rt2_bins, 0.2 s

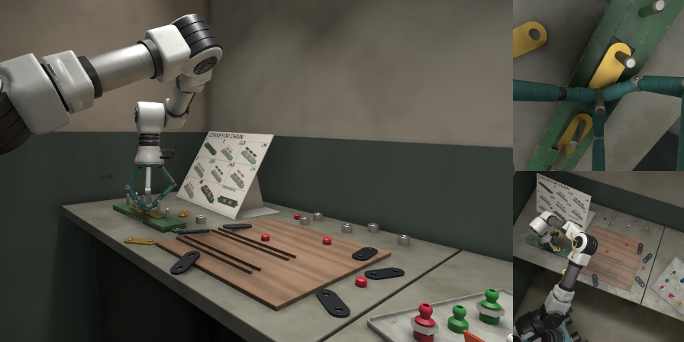R 515 -353 16, -7 -1 -100, -62 78 3, 6, tips 0 -9 167, 8 4 167, -8 5 167. Base. Camera -527 -595 285, 99 -7 -13, -6 -100 2

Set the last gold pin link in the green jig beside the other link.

0 128 128 125 128 128 128 255 128 128 128 128 128 128 128 128 128 128 128 128
